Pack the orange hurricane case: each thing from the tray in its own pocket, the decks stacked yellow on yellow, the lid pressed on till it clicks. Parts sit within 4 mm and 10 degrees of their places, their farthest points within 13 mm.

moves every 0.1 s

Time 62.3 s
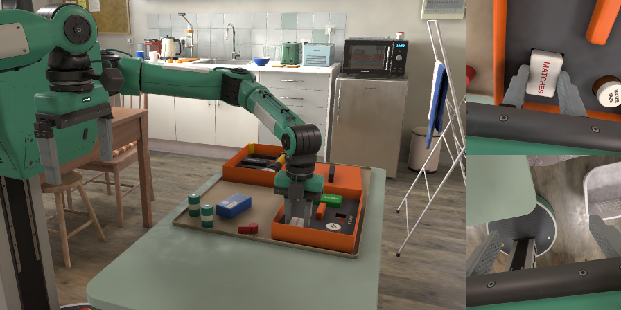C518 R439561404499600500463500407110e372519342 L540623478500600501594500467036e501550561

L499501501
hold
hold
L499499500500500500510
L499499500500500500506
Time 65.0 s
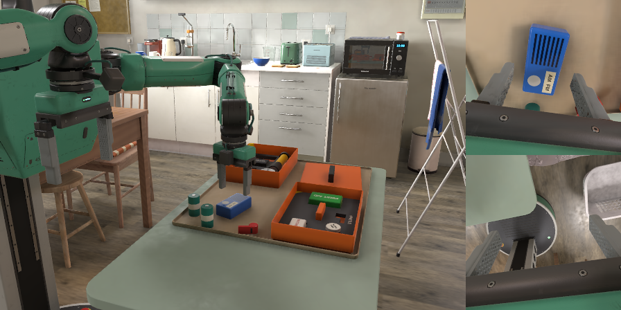C518 R439561404499600500463500407110e372519342 L500614511501600500582500442072e491543601

L499508499
L499516499
L499521499
L499520500
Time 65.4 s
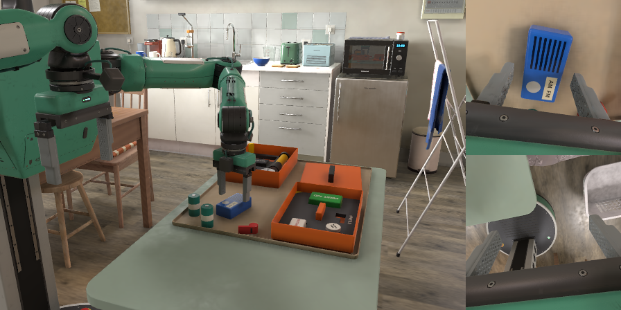C518 R439561404499600500463500407110e372519342 L500620510500600501582500442072e491546600

L499517500
L499512500
L499506500
hold
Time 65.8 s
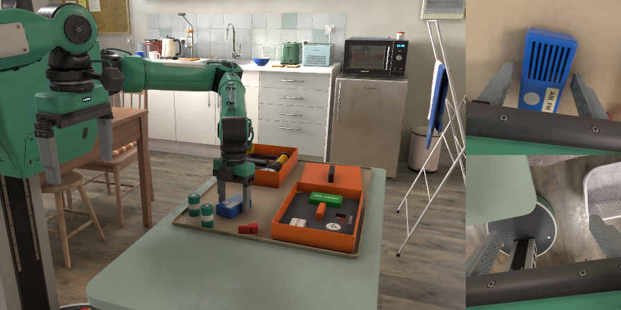C518 R439561404499600500463500407110e372519342 L500626510500600501582500442072e491549599

hold
L499499501500500500477
hold
hold
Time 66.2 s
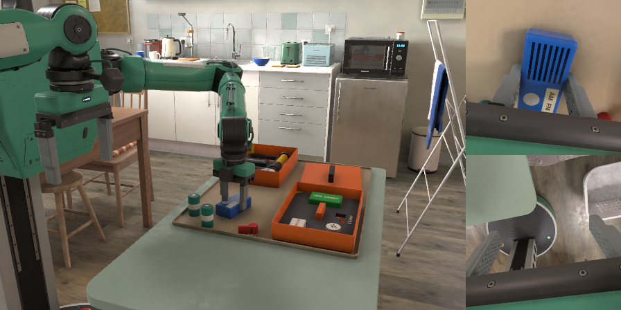C518 R439561404499600500463500407110e372519342 L500626510500600501582500442051e491549600

hold
hold
L500499500500500500495
hold
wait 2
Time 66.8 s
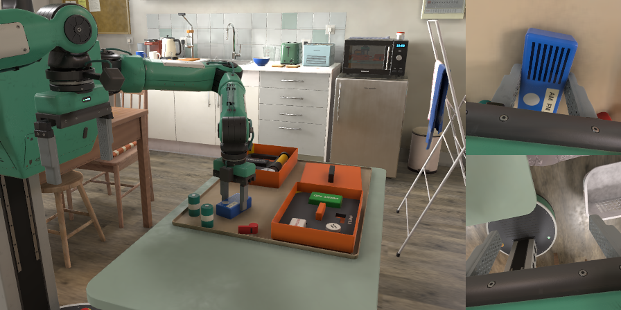C518 R439561404499600500463500407110e372519342 L500626510500600501582500442051e491549599

L499491500
L499482502500501500500
L502471510500507500500e496484512
L504464521500513500500e491481520
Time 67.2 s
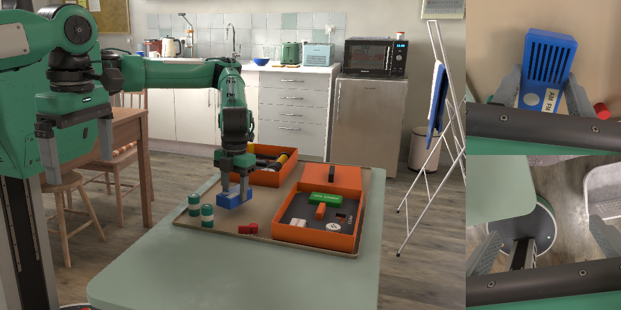C518 R439561404499600500463500407110e372519342 L501618513500600501578500437051e490546602

L508467534500515500500e483482533
L510475543500516500500
L513483549500517500500
L513488551500517500500
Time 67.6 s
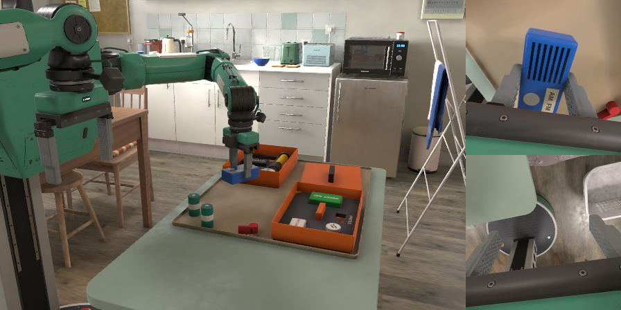C518 R439561405499600500463500407110e372519342 L505608531500600500560500420051e481540617

L513491551500517499500
L512494551500517499500
L512496551501517500500
L512497551501517500500
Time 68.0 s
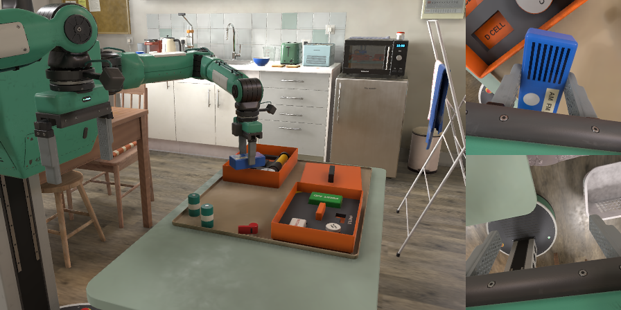C518 R439561405499600500463500407110e372519342 L510606553500600500539500408051e467540632

L513498551500518500500
L513498551500518499500
L513498551501517499500
L512499551501517499500
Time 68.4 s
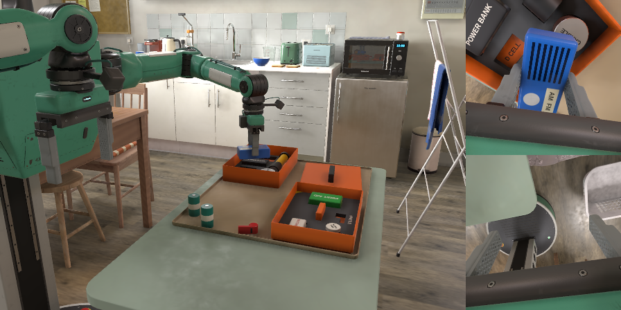C518 R439561405499600500463500407110e372519342 L516606575501600500514500401051e454540641

L512500551500517500500
L513501551500517500500
L513501551501517500500
L513502550501517499500
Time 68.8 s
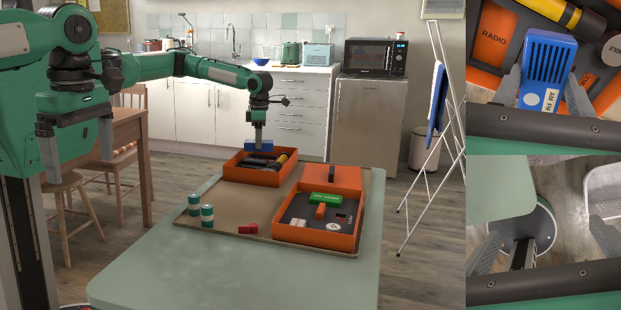C518 R439561405499600500463500407110e372519342 L521607596500600500490500401051e444540646

L512505549500517499500
L510508545500516499500
L508510534501513500500
L505511521501509500500
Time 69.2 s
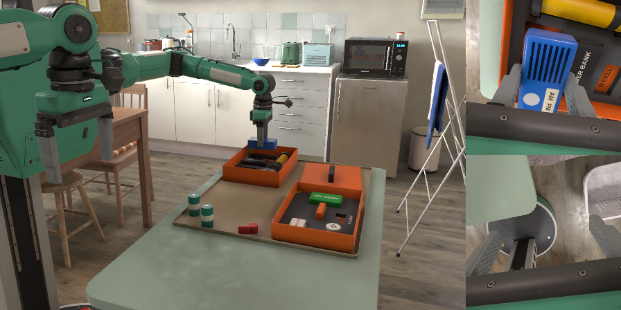C518 R439561405499600500463500407110e372519342 L525612613500600499469500405051e440540648

L502506509501505499500
hold
hold
hold
hold
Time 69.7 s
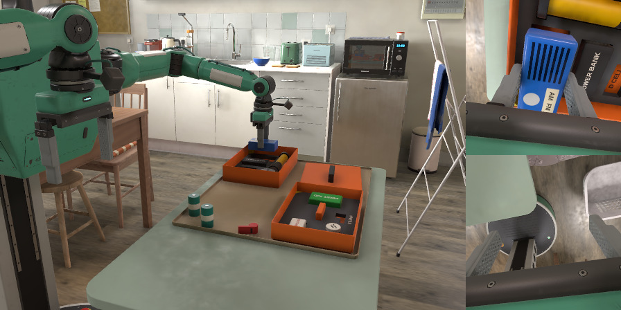C518 R439561405499600500463500407110e372519342 L525613615501600500467500406051e440540648

hold
L499498499
L499498498
hold
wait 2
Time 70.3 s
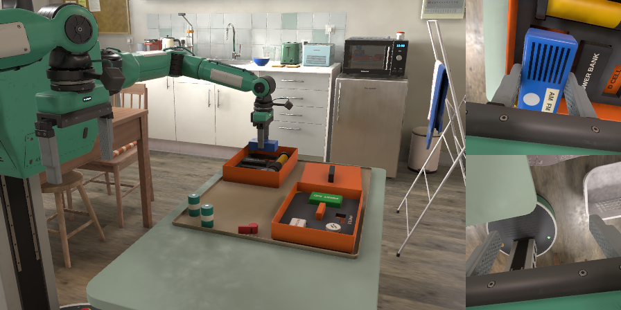C518 R439561405499600500463500407110e372519342 L525613615501600500467500406051e440540648

L497507500500500501500
L495517500
L496522500
L498521500
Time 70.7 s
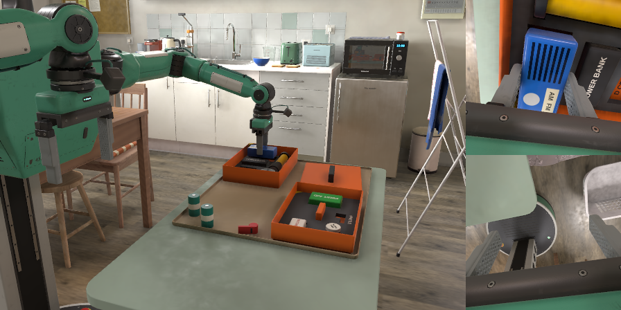C518 R439561405499600500463500407110e372519342 L524620615500600500467500406051e441540648

L498516500
L499510500500500500500
L499504500
hold
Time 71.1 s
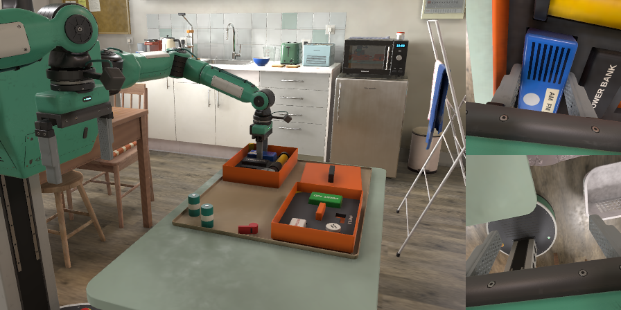C518 R439561405499600500463500407110e372519342 L524625615500600500467500406051e442541647

L499499499
hold
L499500499500500500510
L499500499500500500504
hold
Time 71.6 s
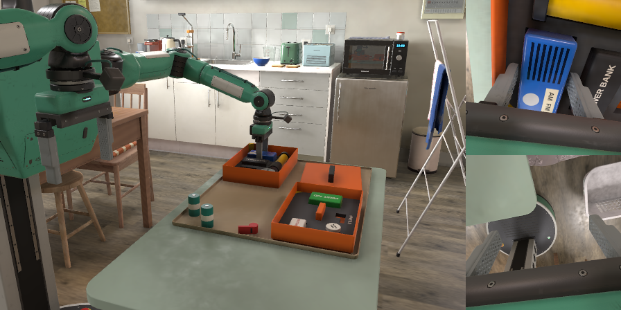C518 R439561405499600500463500407110e372519342 L524625615500600500467500406056e442541647

hold
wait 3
L499491500
L498480500
L498465498
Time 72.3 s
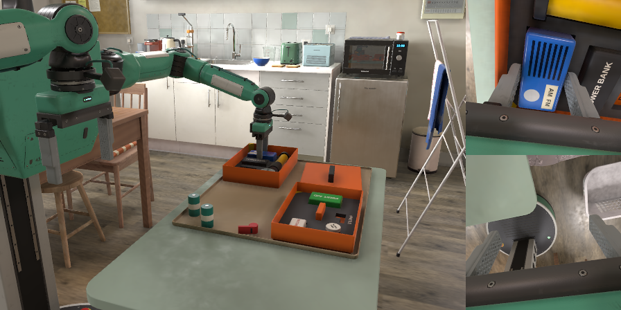C518 R440561405499600500463500407110e372519342 L524621615500600500467500406055e441541647

L496457494501499502500
L489463479502497506500
L480477461504496511500
L476488452505495513500
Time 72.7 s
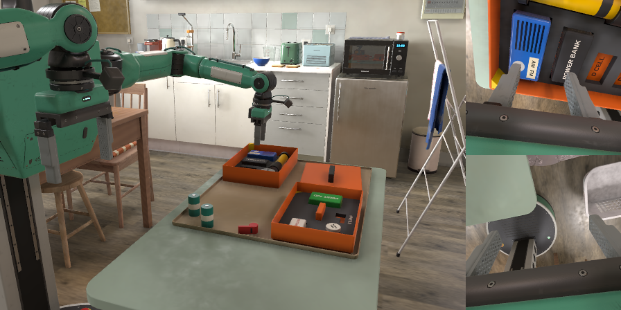C518 R439561405499600500463500407110e372519342 L521608609494600502469500405055e443540647

L474493450504495513500
L473495450503495513500
L473496450503495514500e532502481
L474497450503495514500e534502478
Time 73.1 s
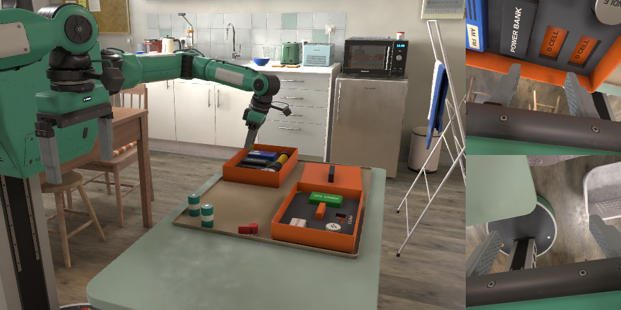C518 R439561405499600500463500407110e372519342 L510605585473596507477500403055e454542640

L475497449503495514500e533504476
L474498450503494514500e532506475
L474499450502494514496e531506473
L474499451502495513500e530506472
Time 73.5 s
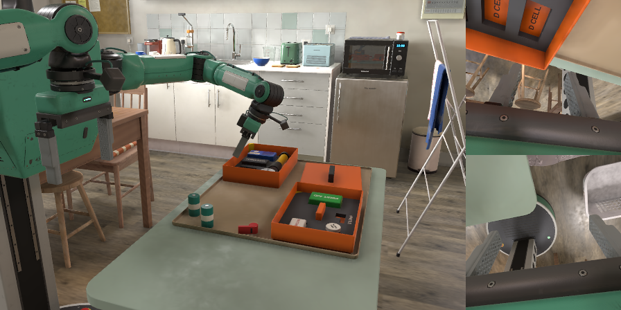C518 R439561405499600500463500407110e372519342 L500605564454588507485500401051e468543631

L474499450502495513500e528506472
L474499450501495513500e527508470
L474500450501494514500e526510468
L474501451501494514500e524511468
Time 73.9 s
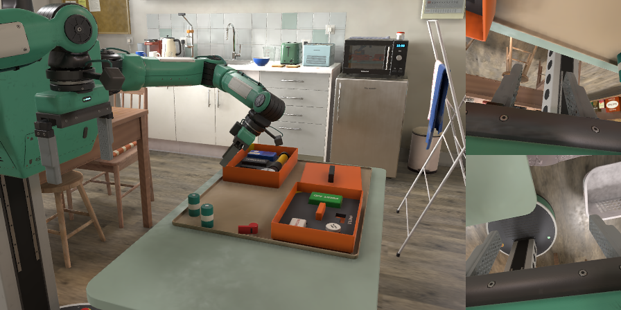C518 R439561404499600500463500407110e372519342 L490605542437577505492501400051e479546618

L474501451500494514500
L474501450500495513500
L474502450500495513500
L475504451500495513500
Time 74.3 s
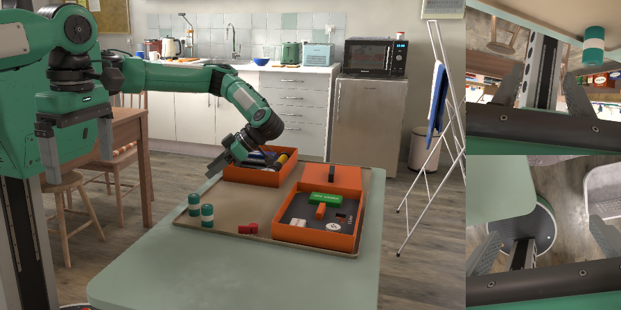C518 R439561404499600500463500407110e372519342 L480606521423564501500501400051e488552605

L476506455499494513500e513517467
L481508465499495511500
L488509477499497507500
L494506489499498503500
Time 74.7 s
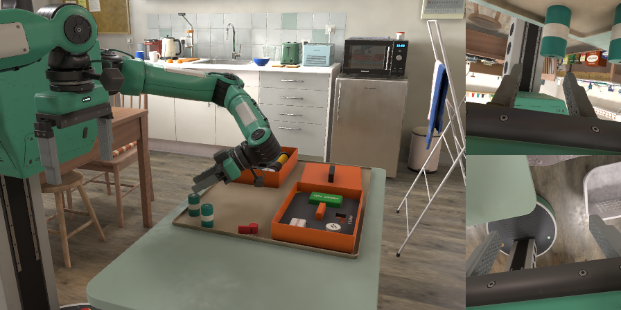C518 R439561404499600500463500407110e372519342 L473609505414551495506500400051e492559594

L497502497
L499500501
L499499501500500500500
L500500501
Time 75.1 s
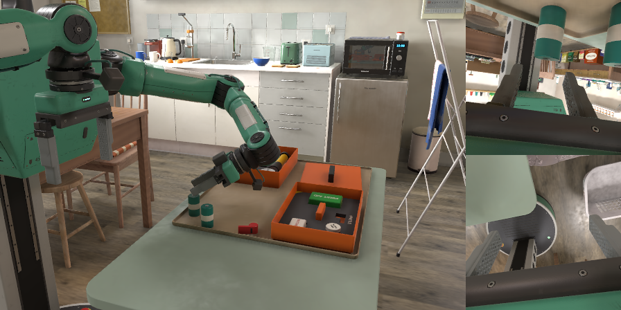C518 R439561404499600500463500407110e372519342 L472610504414550494507500400051e492560593

L501508500
L502516500
L501520500
L500520500
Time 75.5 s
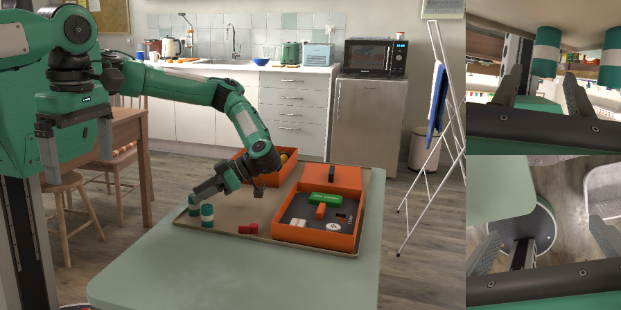C518 R439561404499600500463500407110e372519342 L473617504414550494507500400051e492562592

L499517501
L499512501
L499506501
hold
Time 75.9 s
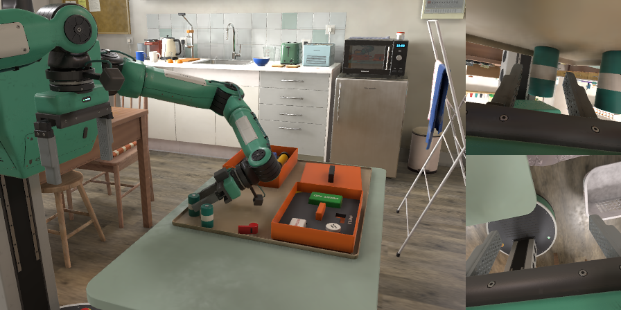C518 R439561404499600500463500407110e372519342 L473621504414550494507500400051e492565591

hold
L499499500500500500477
hold
hold
hold
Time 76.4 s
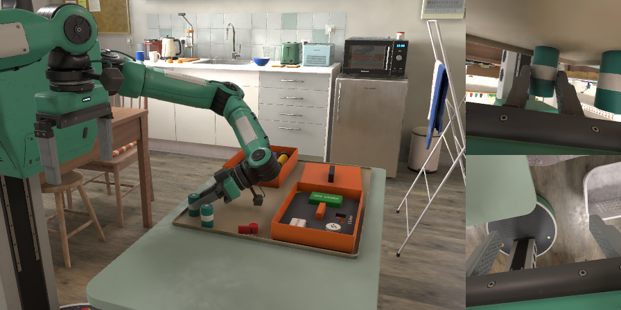C518 R439561404499600500463500407110e372519342 L473621504414550494507500400031e492565591

L500499501500500499496
hold
hold
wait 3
L499500502
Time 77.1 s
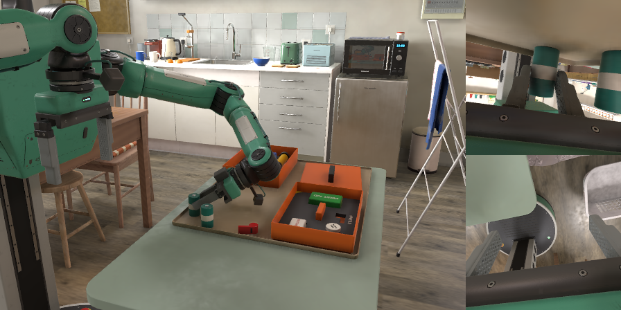C518 R439561404499600500463500407110e372519342 L473621504414551494507500400031e492565591

hold
hold
hold
L499491501
L500482502501501498500e503488501
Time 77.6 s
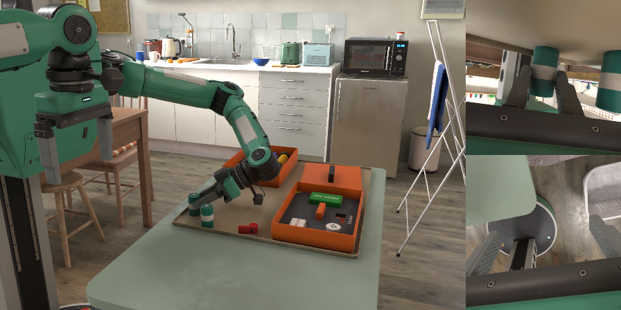C518 R439561404499600500463500407110e372519342 L473620505414550494507500400031e492565592

L502473506501502492500e503478507
L505468512500504486500
L509469521500505483500
L513475529500505482500
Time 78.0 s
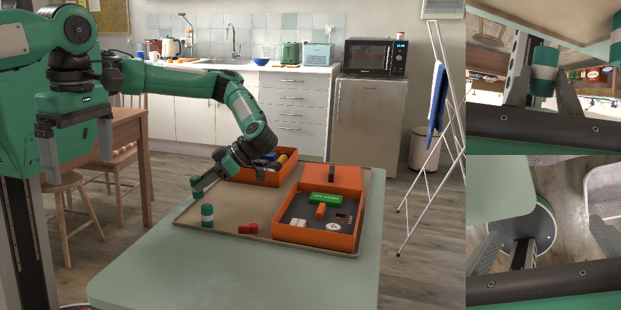C518 R439561404499600500463500407110e372519342 L475609510424565499502500400031e491554597

L515482534500505482500
L516486535500505482500
L517490536500505481500
L517493537499505481500e481484532
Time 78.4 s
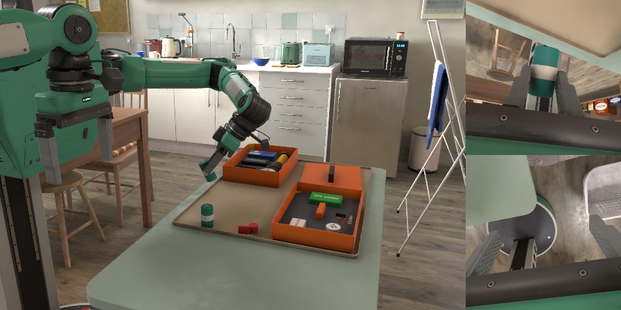C518 R439561404499600500463500407110e372519342 L482603524444583504495501400031e485546610

L517495538498505481500e478486532
L517495538498505481500
L517497537498505481500
L516498537498505482500
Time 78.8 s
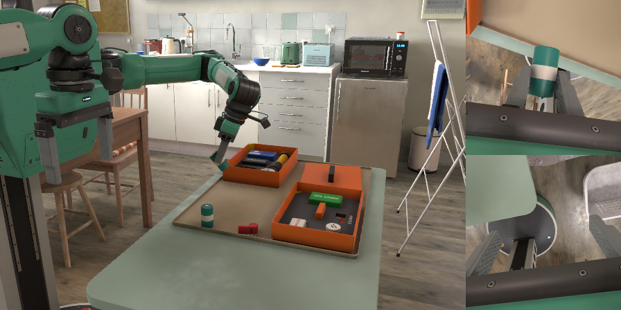C518 R439561405499600500463500407110e372519342 L489601540469595504488501401031e474541624

L517499537498505482500
L517499537497505481500
L517500537497505481500
L516500537496505482500
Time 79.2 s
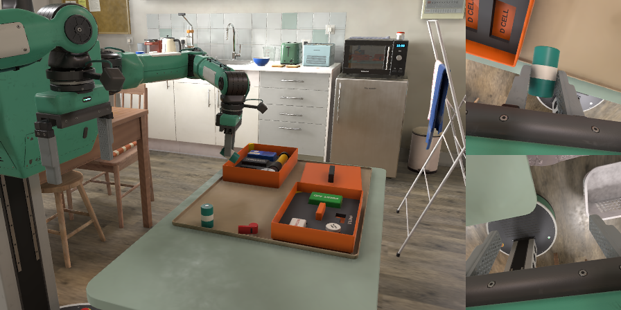C518 R439561404499600500463500407110e372519342 L495602554493600503482501402031e458541638

L517502537496504482500
L517503537496504481500
L516504536496505481500
L516506536495505482500e451498520
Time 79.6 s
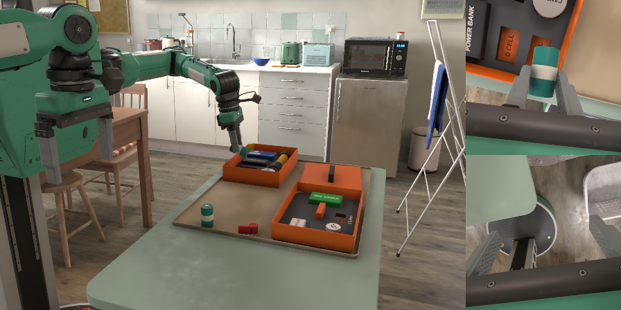C518 R439561405499600500463500407110e372519342 L503603572523597496475502403031e437539649

L516511534494504482500e453499516
L514515530494504483500e460499512
L508515521496504486500
L504514511497503490500
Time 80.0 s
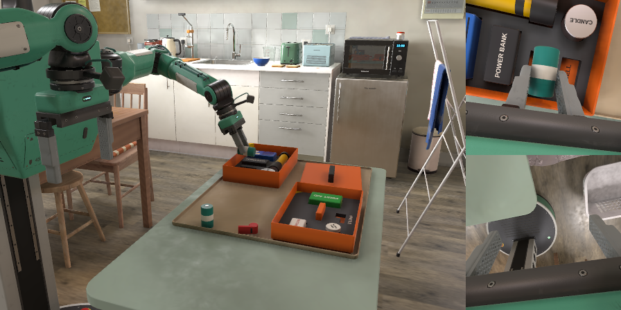C518 R439561405499600500463500407110e372519342 L509609584544589487469502405031e420538654

L501509504498501495500
hold
hold
hold
hold
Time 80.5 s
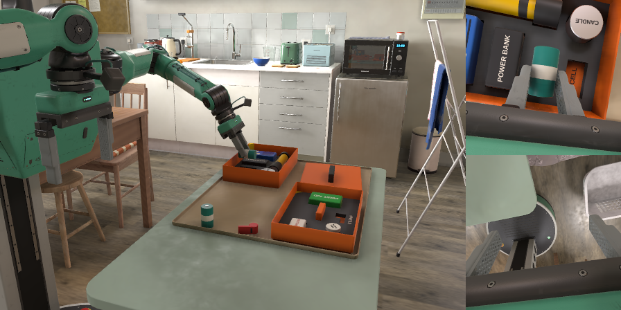C518 R439561405499600500463500407110e372519342 L509612585548587486468502405031e418538654

hold
L499499499
hold
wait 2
L499507499499501500500
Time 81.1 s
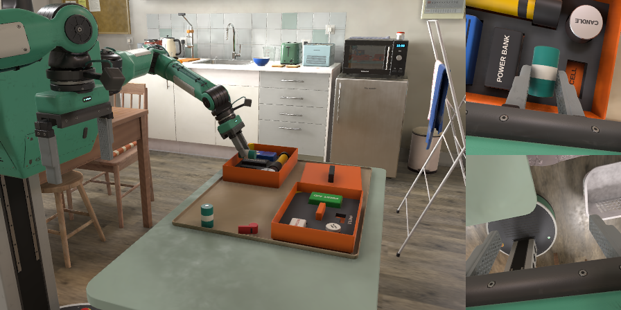C518 R439561405499600500463500407110e372519342 L509612585548587486468502405031e418538654

L498517499499502500500
L498522500499502500500
L499520500
L499516500
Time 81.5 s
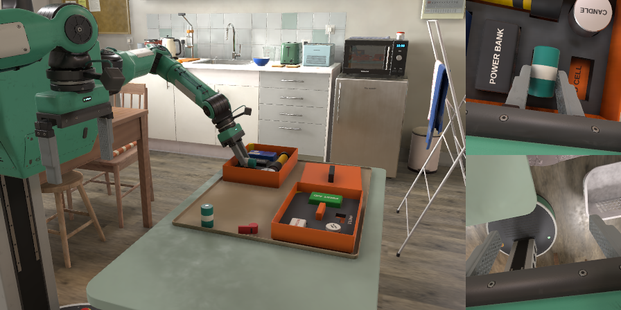C518 R439561405499600500463500407110e372519342 L509620585547586483466500406031e421538654

L498511499
L498505500
hold
L499499500
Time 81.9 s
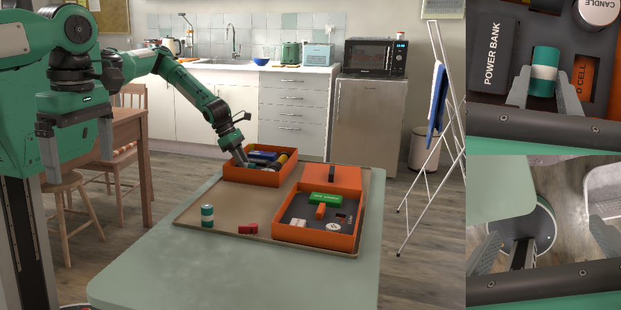C518 R439561405499600500463500407110e372519342 L509624585548586483466500406031e423538653

hold
L499500500500500500510
L499500500500500500506
hold
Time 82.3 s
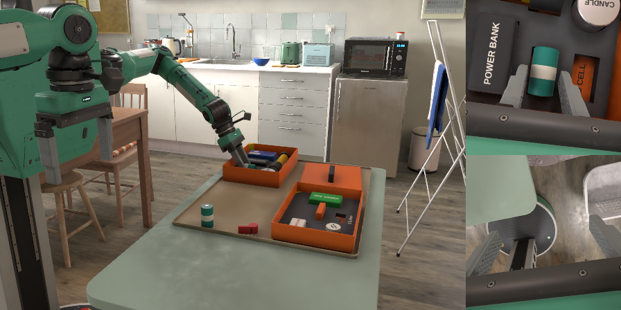C518 R439561404499600500463500407110e372519342 L509624585548586483466500406037e423538653

hold
hold
hold
L499491500
L499482498501500502500
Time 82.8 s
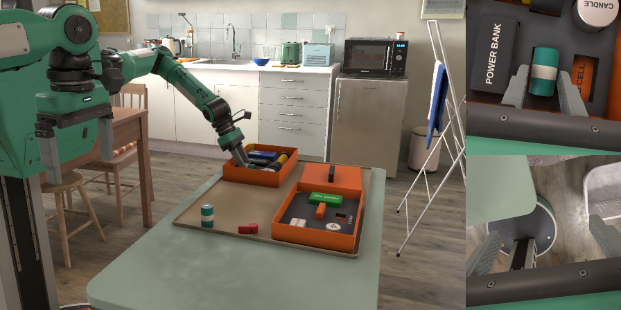C518 R439561405499600500463500407110e372519342 L509622585547587484466500406037e422538653

L497473489503499508500
L493470477505498514500
L490473466506498517500
L487481459507498518500
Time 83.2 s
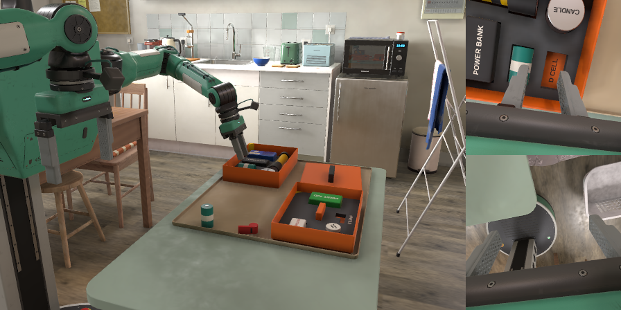C518 R439561405499600500463500407110e372519342 L507612577532594489469500405037e431539651

L486487455507499518500
L486491454506498519500
L486493454506498519500e562502464
L485495454506498519500e560499459
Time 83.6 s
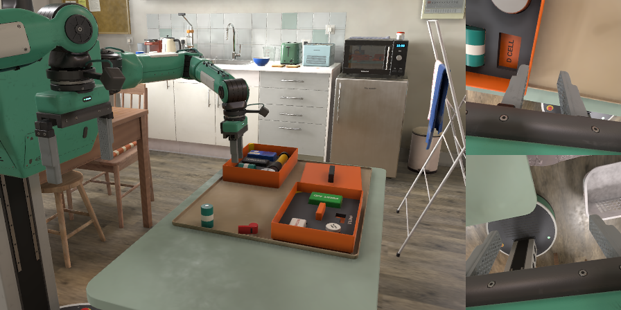C518 R439561405499600500463500407110e372519342 L501607555502600500471500404037e456541640

L485496454506498518500
L485498454506498518515
L485498453506498519500
L486499453505498519500
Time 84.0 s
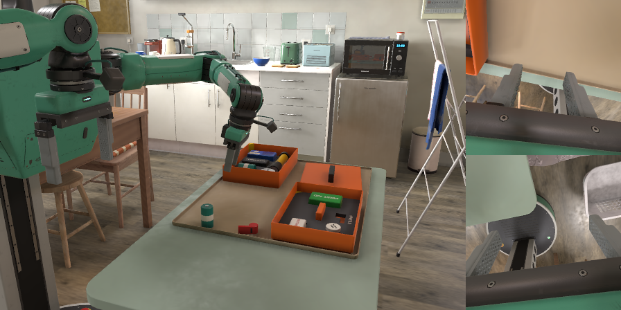C518 R439561404499600500463500407110e372519342 L496607535475597508474501403052e478542621

L486500454505498519500
L485500454505498519500e532506448
L485500454505498518500
L486500454504498518500
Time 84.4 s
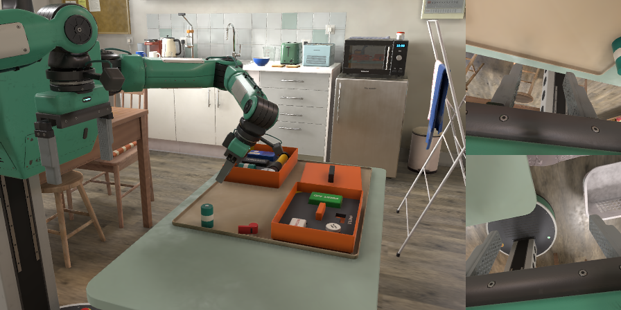C518 R439561404499600500463500407110e372519342 L491607516450585513477501403052e492545599

L485501455504498519500
L486501455504498519500
L486502455504498518500
L486503457504498517500e508518448
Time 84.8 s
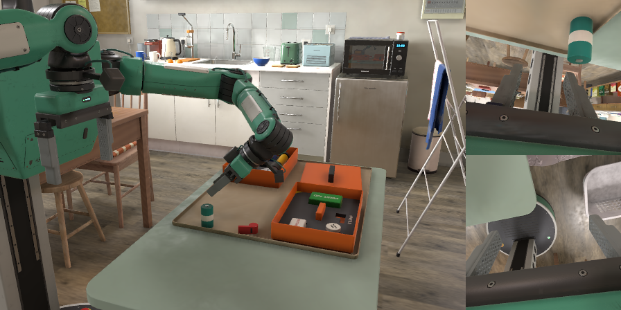C518 R439561404499600500463500407110e372519342 L486608496428568516479501402052e499552577

L489505467503498514500e504515459
L492505478502499510500
L495504490501499506500
L498501497
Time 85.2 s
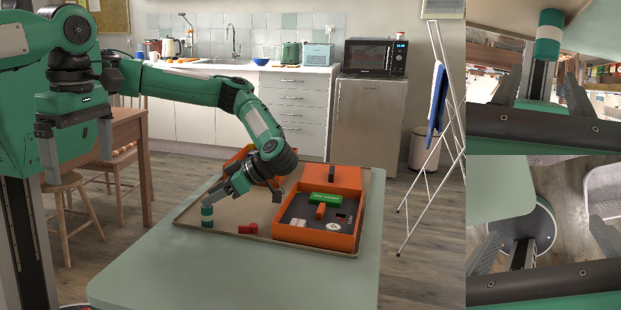C518 R439561404499600500463500407110e372519342 L483610488420557517480501402052e500558565

hold
L500499501499500499500
L499501501
L500508501
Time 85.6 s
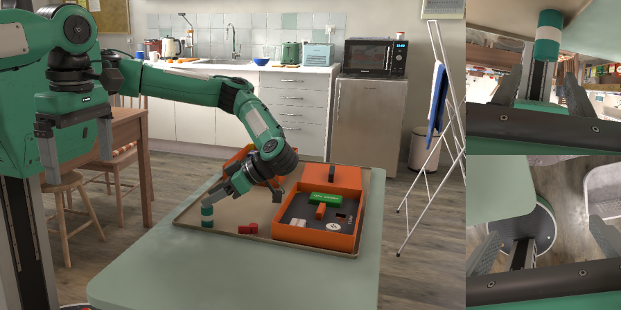C518 R439561404499600500463500407110e372519342 L483610488420557516481500402052e500558565

L500516501500500499500
L500520501
L499520501
L499516501
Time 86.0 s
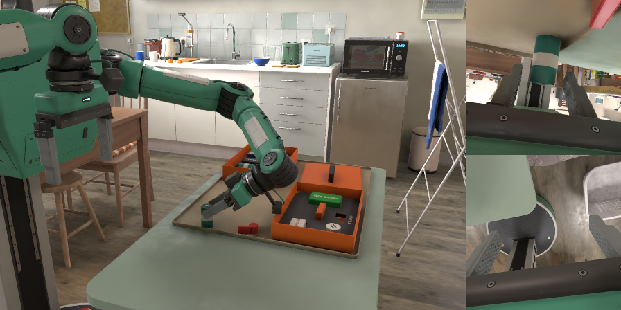C518 R439561404499600500463500407110e372519342 L483619488420558516481500402052e499562564

L499512500
hold
L500501501
hold
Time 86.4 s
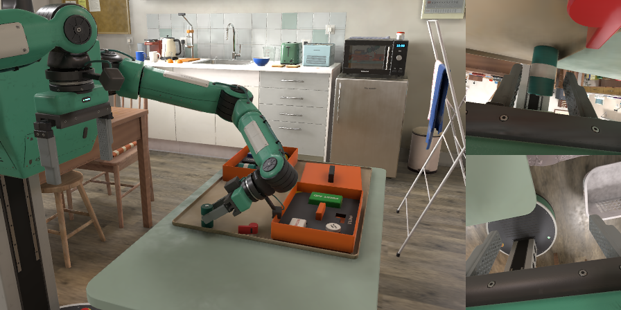C518 R439561404499600500463500407110e372519342 L484621488420558516481500402052e499563563

L499499501500500500476
hold
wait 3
L500500501500500500496
hold
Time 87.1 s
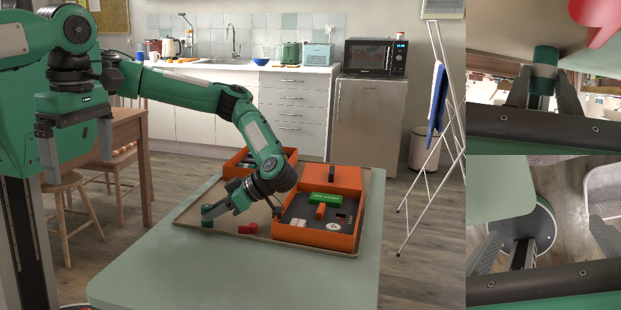C518 R439561404499600500463500407110e372519342 L483621488420558516481500402031e499563563

hold
L499492501
L500483502499500498500
L501473507498501492500e504478512
